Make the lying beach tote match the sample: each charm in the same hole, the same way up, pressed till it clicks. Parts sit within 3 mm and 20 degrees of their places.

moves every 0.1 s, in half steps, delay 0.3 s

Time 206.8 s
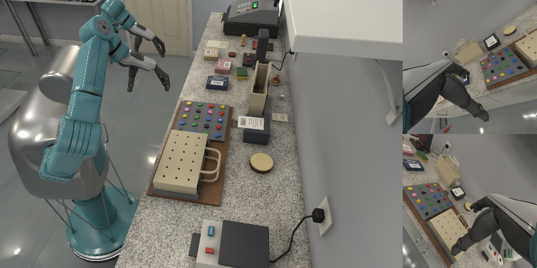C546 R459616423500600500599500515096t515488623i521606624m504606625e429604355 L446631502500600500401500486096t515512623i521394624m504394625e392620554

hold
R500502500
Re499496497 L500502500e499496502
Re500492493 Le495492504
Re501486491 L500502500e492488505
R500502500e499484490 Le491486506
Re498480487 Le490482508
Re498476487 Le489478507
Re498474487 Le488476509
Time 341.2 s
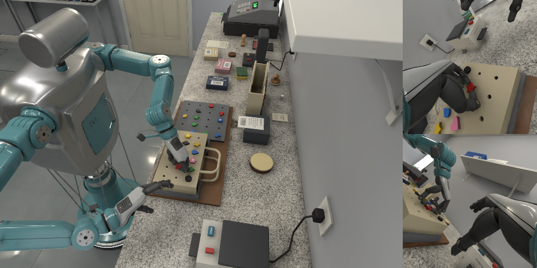C546 R470670352566563541552423537096t515488623i521606624m504606625e363631313 L482688394497600503426496567012t517473606i518436608m506455566e460637483

hold
L500500500
hold
hold
hold
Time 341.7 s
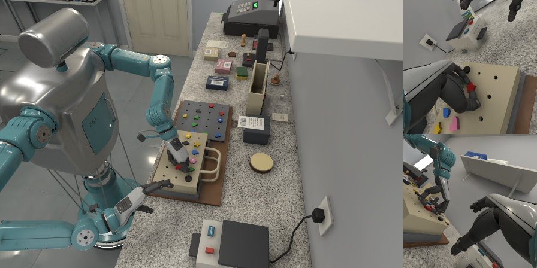C546 R470670352566563541552423537096t515488623i521606624m504606625e363631313 L482688394497600503426496567012t518473606i518436608m506455566e460637483

L500502500i500503499
Lt500499500i500501500
L500504500t500501500i500499500
Lt500502500i500498500
Lt500503500i500497500
Lt500504500i500497500
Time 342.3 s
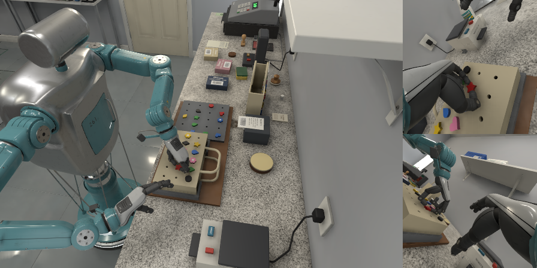C546 R470670352566563541552423537096t515488623i521606624m504606625e363631313 L482688394497600503426496567012t518473607i518435609m506455566e460637483

Li500497500
Lt499501500i499497499m500501504
L500494500m500501505
L500480500m500500506
L497474505t500499500m500500505
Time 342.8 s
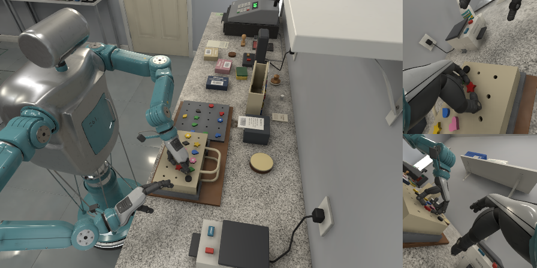C546 R470670352566563541552423537096t515488623i521606624m504606625e363631313 L482689394497600503426496567019t518477606i518431608m506456567e460637483

L489482514
L482496522502500501500
L479502523
L481508519
L491516511
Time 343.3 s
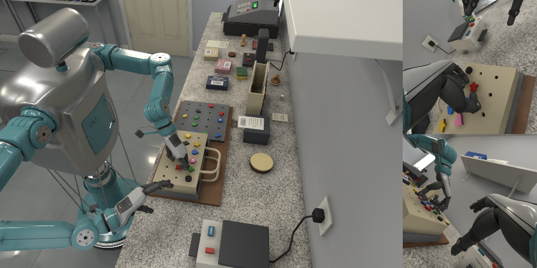C546 R470670352566563541552423537096t515488623i521606624m504606625e363631313 L480685396497600503426496567018t517476606i517430608m506456574e461635485

L498522503
L500526500
L497530501i500500501
L496536502
L496540502
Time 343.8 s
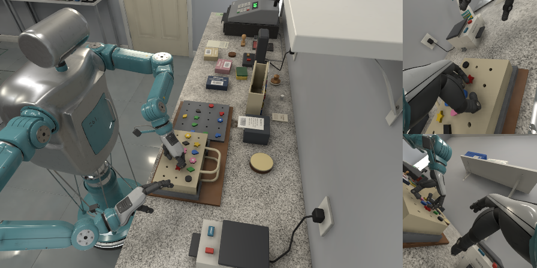C546 R470670352566563541552423537096t515488623i521606624m504606625e363631313 L478687399498600502426497567017t517476606i517431606m506456574e462637488

Li499498505
L493536503i499497507
Li498496508
Li498495509
L493520503t500499500i499496506
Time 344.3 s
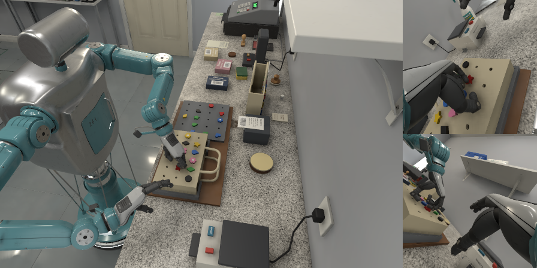C546 R470670353566563541552423537096t515488623i521606624m504606625e363631313 L478688399500600500426500567016t517476606i518432603m506456574e462638489

L493478503t500495499i499501503m500500499e499474495
L499452513t501490497i501506499m500500497
L510456541503502502500t500501500i500501500m500500501
L516484570500504500500
L523502589500506500500m500500502
L526506593500506500500e506502595
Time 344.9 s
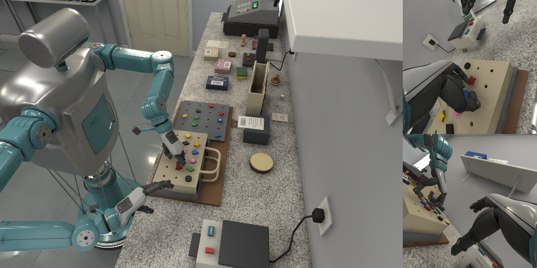C546 R470670352566563541552423537096t515488623i521606624m504606625e363631313 L478682401498600503426496567009t517470605i518434606m506456572e463633492

L525504594500506500500e499500598
L524504596500506500500e492502598
L522504595498506499500e486506597
L524506596498506499500e479506593
L524506596500506500500
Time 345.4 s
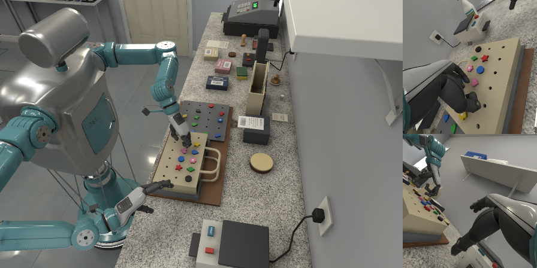C546 R470670352566563541552423537096t515488623i521606624m504606625e363631313 L484682425498600502430497571016t517475606i517431608m506456574e464634517

L524504596500506500500
L523506593500506500500
L524506592500504500500
L522504588500504500500
L518504571500504500500
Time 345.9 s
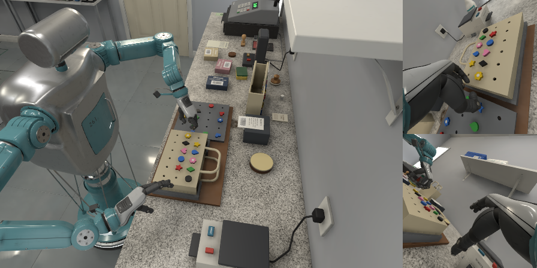C546 R470670352566563541552423537096t515488623i521606624m504606625e363631313 L490683450499600501434499575016t517475606i517431608m506456574e456636542

L509502538
hold
L501500498500500500500
hold
hold
